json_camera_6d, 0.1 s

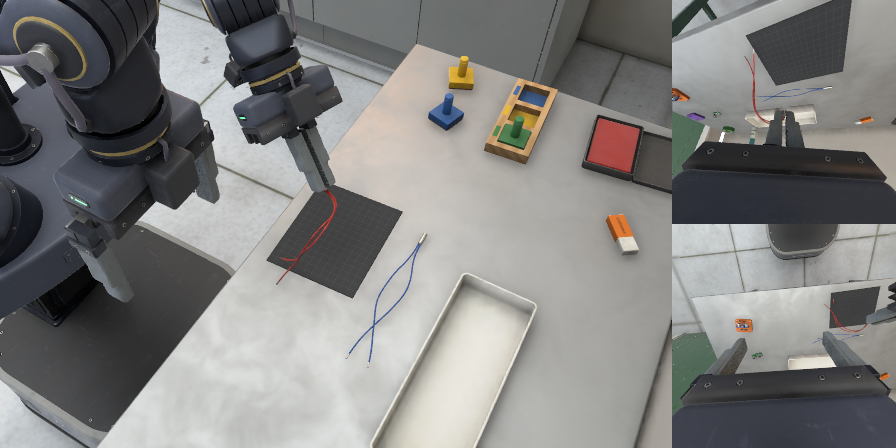R -148 10 557, 1 61 80, 50 -69 52, 110. L -19 -54 767, 38 85 36, 78 -50 37, 5. Camera 717, -1 -61 -80
{"right": {"position": [-0.148, 0.010, 0.557], "rotation": [-0.867, -0.394, 0.305, 0.498, -0.692, 0.523], "gripper": 0.110}, "left": {"position": [-0.019, -0.054, 0.767], "rotation": [-0.499, -0.143, 0.855, 0.781, -0.503, 0.372], "gripper": 0.005}}

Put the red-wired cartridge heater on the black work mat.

{"right": {"position": [-0.148, 0.010, 0.557], "rotation": [-0.867, -0.393, 0.306, 0.498, -0.692, 0.523], "gripper": 0.110}, "left": {"position": [0.002, -0.040, 0.818], "rotation": [-0.505, -0.143, 0.851, 0.776, -0.508, 0.375], "gripper": 0.000}}
